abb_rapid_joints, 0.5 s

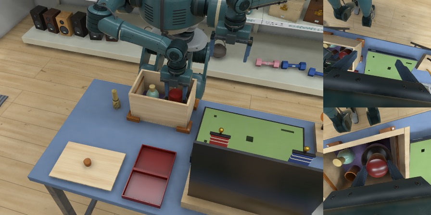R joints 99 -8 -101 82 -80 80 -93, 382 126 872, 0 0 -100, -2 100 0, 56. L joints -4 113 29 133 -57 91 -130, 280 291 1022, 0 0 -100, 0 100 0, 110. Torso joints 312. Base. Camera 1157 332 1666, -64 -22 -74, -31 95 -2
T_ROB_R: MoveAbsJ [98.9,-7.7,-100.6,82.1,-79.6,80.0,-93.1], vmax, fine, tool0;
T_ROB_R: g_MoveTo 56.2;
T_ROB_L: MoveAbsJ [-3.7,113.0,28.8,133.4,-56.8,90.7,-129.7], vmax, fine, tool0;
T_ROB_L: g_MoveTo 110.0;
Set_torso [311.8];
Set_base [0.0,0.0,0.0];

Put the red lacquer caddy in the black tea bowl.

T_ROB_R: MoveAbsJ [98.1,-7.7,-101.3,82.1,-80.3,79.2,-93.0], vmax, fine, tool0;
T_ROB_R: g_MoveTo 46.4;
Set_base [-0.1,-0.1,0.0];
